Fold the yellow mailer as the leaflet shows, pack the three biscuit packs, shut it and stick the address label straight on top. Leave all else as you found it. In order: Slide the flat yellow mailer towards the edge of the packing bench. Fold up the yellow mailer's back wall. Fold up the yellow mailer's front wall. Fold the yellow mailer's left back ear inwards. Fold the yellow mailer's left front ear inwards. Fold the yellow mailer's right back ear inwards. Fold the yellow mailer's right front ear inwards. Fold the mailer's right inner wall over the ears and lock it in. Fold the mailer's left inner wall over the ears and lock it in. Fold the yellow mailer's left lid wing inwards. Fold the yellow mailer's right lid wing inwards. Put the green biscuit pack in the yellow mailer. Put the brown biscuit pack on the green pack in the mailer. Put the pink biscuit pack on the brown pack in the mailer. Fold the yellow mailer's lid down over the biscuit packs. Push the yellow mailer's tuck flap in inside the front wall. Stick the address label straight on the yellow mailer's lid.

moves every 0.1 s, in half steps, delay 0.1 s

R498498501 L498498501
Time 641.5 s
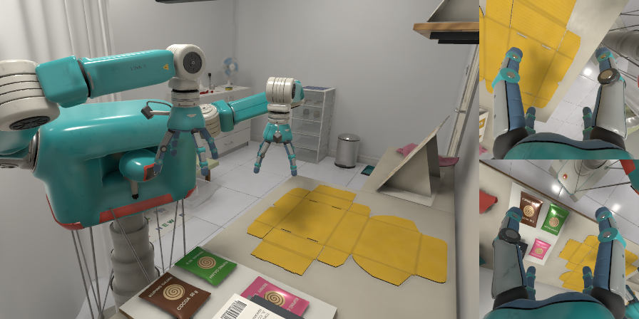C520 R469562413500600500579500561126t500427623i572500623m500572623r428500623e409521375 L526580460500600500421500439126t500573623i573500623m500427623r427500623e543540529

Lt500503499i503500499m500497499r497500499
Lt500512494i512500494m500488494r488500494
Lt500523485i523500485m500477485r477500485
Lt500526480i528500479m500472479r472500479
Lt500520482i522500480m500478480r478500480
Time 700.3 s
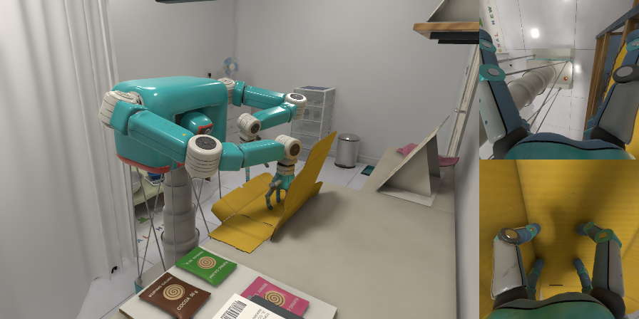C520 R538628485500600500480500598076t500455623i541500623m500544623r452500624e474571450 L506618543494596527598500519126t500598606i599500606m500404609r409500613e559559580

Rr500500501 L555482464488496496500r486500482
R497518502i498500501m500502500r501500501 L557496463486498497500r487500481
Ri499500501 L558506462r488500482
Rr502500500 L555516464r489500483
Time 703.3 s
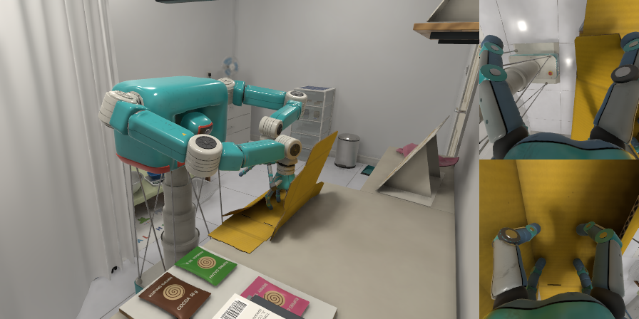C520 R538628485500600500479500598075t500455623i542500623m500544623r458500623e474571450 L526620529497599516598500518126t500594608i591500611m500401606r399500604e560557584

Ri515500501
Lr500500501
Rm500505501r498500500
Ri515500500
Ri516500500r497500500
hold
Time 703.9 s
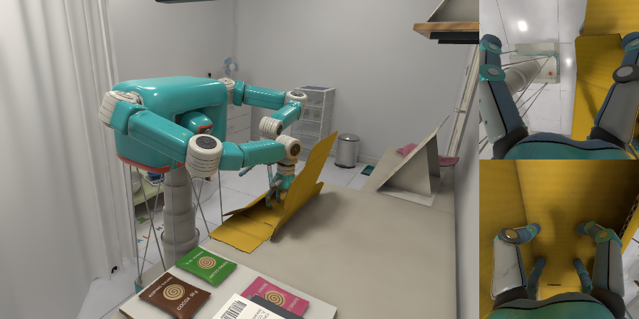C520 R538628485500600500479500598074t500455623i543500623m500543623r457500623e474571450 L526620529497599517598500517126t500595607i592500611m500401606r399500604e560557584

hold
Ri510500500m500506500 Lm500498498
Ri509500501m500507501r498500501
Ri508500501
Ri507500501m500507501
Ri506500501
Ri505500500
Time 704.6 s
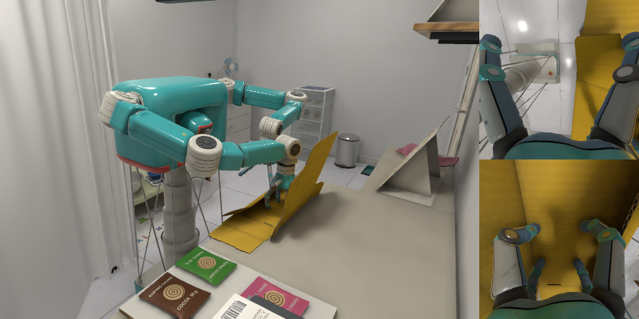C520 R538628486500600500479500598075t500455623i549500623m500544623r456500623e474571450 L526620529497599517598500518126t500595608i592500611m500399604r400500604e560557584

Ri504500501r497500500
Ri503500501
Ri502500501m500507500
Ri501500501
hold
Ri500500501
Ri500500501m500504500
Ri499500501
Ri498500501m500502501r499500501
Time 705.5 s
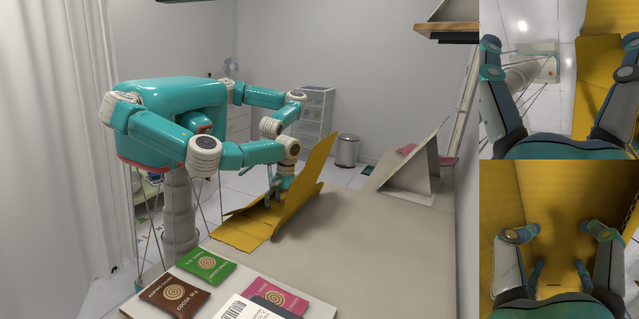C520 R537628485500600500479500598078t500455623i548500623m500547623r455500623e474571450 L526620529497599517598500518126t500595608i592500611m500399604r400500604e560557584

hold
Ri497500501m500501501
Ri496500501
Rm500500501
Ri495500501m500499500r500500501
Ri494500501
Rm500498500
Ri493500500
Ri492500500m500497500
hold
Ri491500500m500496500r501500500
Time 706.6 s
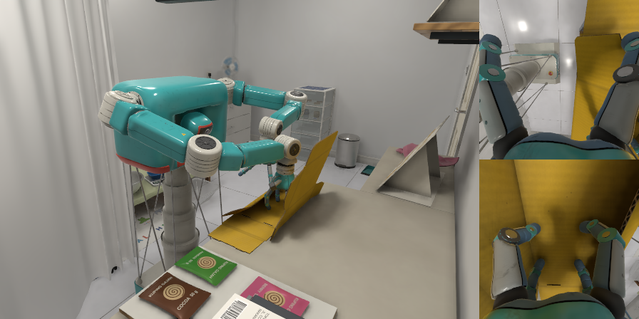C520 R537628485501600500479500598078t500455623i547500623m500547623r455500623e474571450 L526620529497599517598500518126t500595608i592500611m500399604r400500604e560557584

Ri491500501
Ri490500501m500496500
Rm500495500r502500500
Ri489500500
hold
Ri488500500m500496500r503500500
hold
Ri488500500m500495500
Ri487500500m500495501r504500501
hold
Ri487500500r505500501
Ri488500500
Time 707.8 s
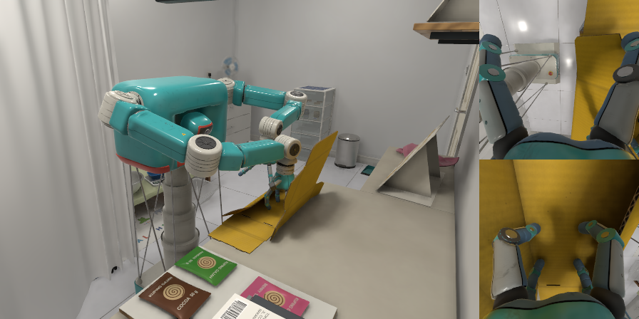C520 R537628486500600500479500598075t500455623i545500623m500544623r454500623e474571450 L526620529497599517598500518126t500595608i592500611m500399604r400500604e560557584

hold
Ri490500500r505500500
hold
Rm500497500
Ri491500500r505500500
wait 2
Ri492500500 L494496509511494502500
Rr506500500 L472472523514494503500
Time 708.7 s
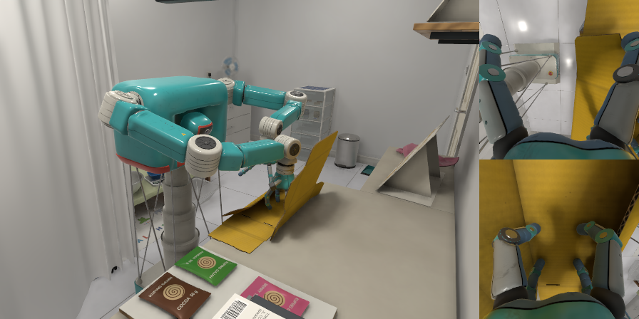C520 R537628486500600500479500598075t500455623i543500623m500544623r455500623e474572450 L526620529497598517598500518126t500595608i592500611m500399604r399500604e560557584

L451462535514496503500
Ri492500500m500498500r505500500 L438468543t500505497i507500495m500502502r502500502
L455486551506506501500
L487502561506518501500i505500496
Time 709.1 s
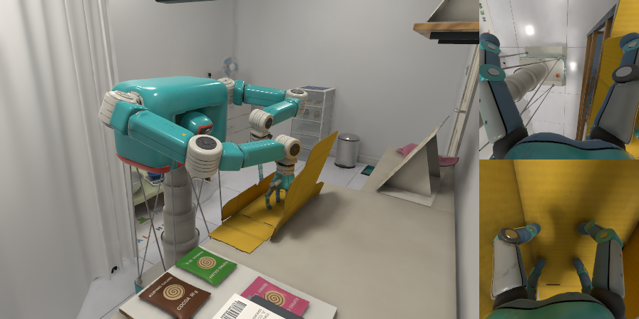C520 R537628486500600500479500598074t500455623i544500623m500543623r456500623e474571450 L515614537496597523598499519126t500595608i596500608m500400605r402500607e560554583

L523510571506530501500r499500499
Rm500499500 L549510575506538501500
Ri492500500 L568508570506546501500
L578508561503552501500e501472588
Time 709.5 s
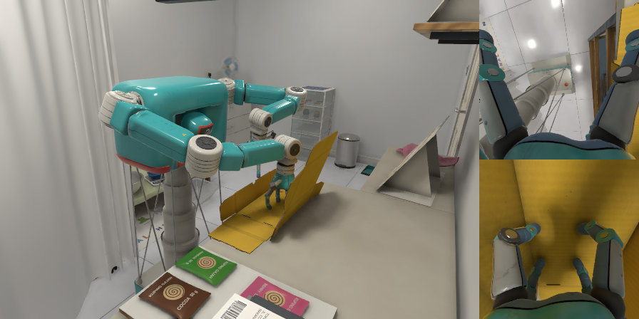C520 R537628486500600500479500598074t500455623i544500623m500543623r456500623e474571450 L522615552502596527600499496126t500598606i598500607m500401606r403500607e561553594

L586506554500554500500e494468590
L588504550500554500500e489470589
Rm500499500 L586504551500552500500e482470581
Rm500500501 L585506549500552500500
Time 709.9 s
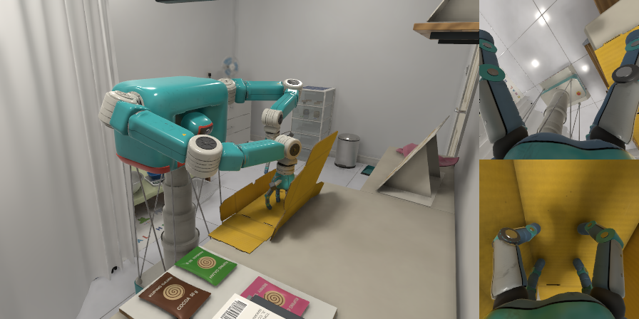C520 R537628486500600500479500598074t500455623i544500623m500543623r456500623e474572450 L540617564511596525590500457126t500598606i598500607m500401606r402500607e560547613

Ri493500500m500500501 L565504536499540498500
Rm500501500 L531500518500520500500
Ri493500501r504500501
hold
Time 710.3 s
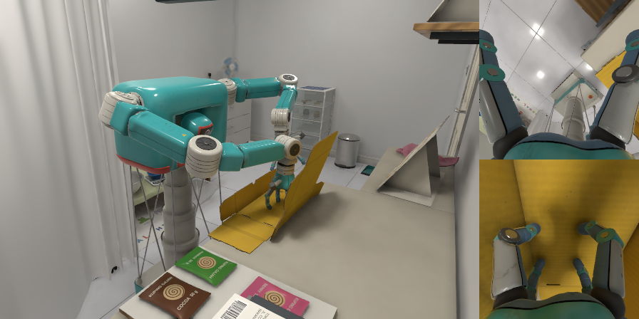C520 R537628486500600500479500598075t500455623i544500623m500543623r456500623e474572450 L551618571517596521578500438126t500598606i598500607m500401606r402500607e556543626

Li499500501m500498499r497500497
L522498483498500501500t500491506i490500507m500508505r503500502
L556498458493500504500t500489508i487500509m500510507r507500504
L580496443490502507500t500490507i488500508m500510506r509500505
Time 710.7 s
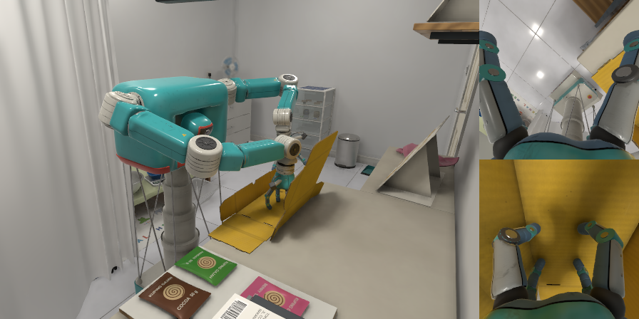C520 R537628486500600500479500598075t500455623i544500623m500544623r456500623e474572450 L554617568516597520578500438126t500594609i593500610m500405609r403500608e557543625

L586496438488502508500t500493505i490500506m500511507r510500506
L584496438491502508500t500496503i494500504m500509506r511500507
L584498438491502508500t500495504m500505504r505500504
Rr503500500 L585502437492506505500t500496503m500504503r504500503
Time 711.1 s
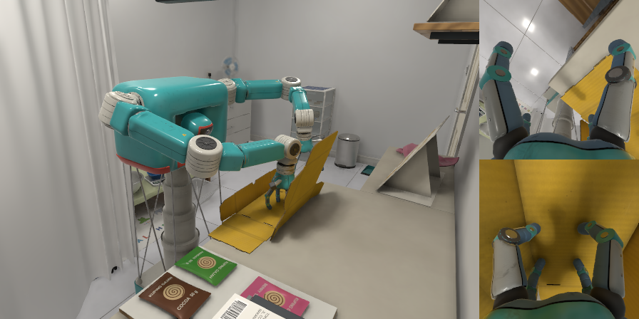C520 R538628486500600500479500598075t500455623i544500623m500544623r456500623e474572450 L572617555510599513577501437126t500585615i582500617m500417616r415500615e559545618

L582506436493512504500t500499500m500501501r500500501e511514437
L580508436495514503500t500493503i488500505m500513505r511500505e509514430
L580510436495514503500t500499501i500500501m500501501r503500502
L580512436494514502500t500495503i491500504m500509504r509500504
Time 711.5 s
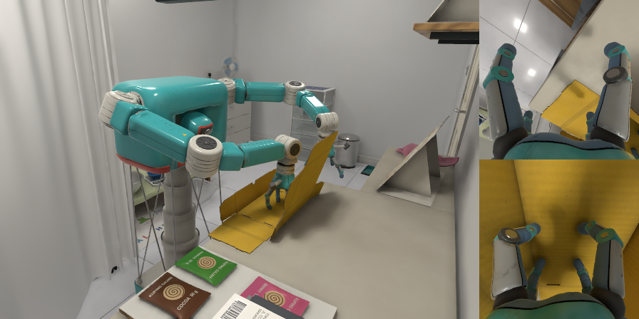C520 R538628486500600500479500598075t500455623i544500623m500544623r456500623e474571450 L589618541507599508572501431126t500580618i577500620m500423620r421500619e561548605

Rr502500501 L581512434494516502500t500503499i504500498m500496498r498500499
L549518439496512501500t500502499i504500498m500496498r497500499
L493528449i506500497
L458528473
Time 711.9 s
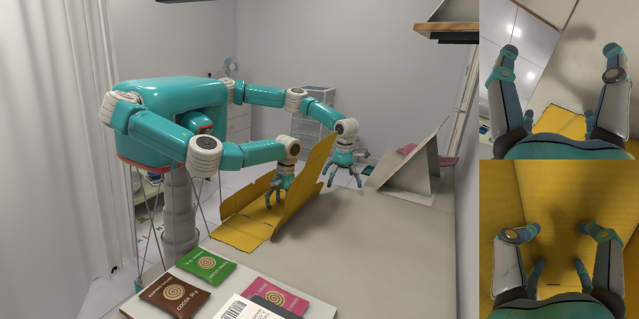C520 R538628486500600500479500598075t500455623i544500623m500544623r456500623e474571450 L601622528505600504565500424126t500581618i579500620m500421619r420500619e561554587

L447516499
L444502520500496500500
L438494529499492503500
Rr501500501 L434490527498484504500
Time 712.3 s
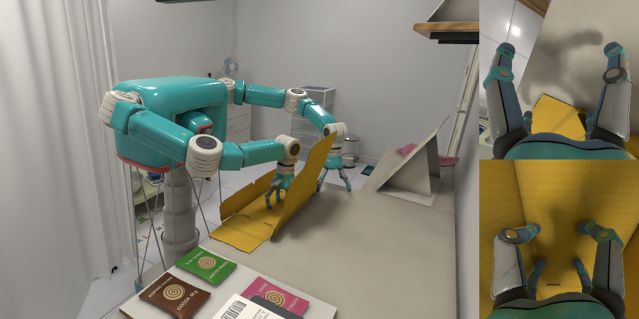C520 R538628486500600500479500598075t500455623i544500623m500544623r456500623e474571450 L590625528506600504567499425126t500581618i581500619m500419618r419500619e561555590

L429488520496476505500
L428488507494468506500
L426492496496462505500r499500499
L428496485498456504500r498500498
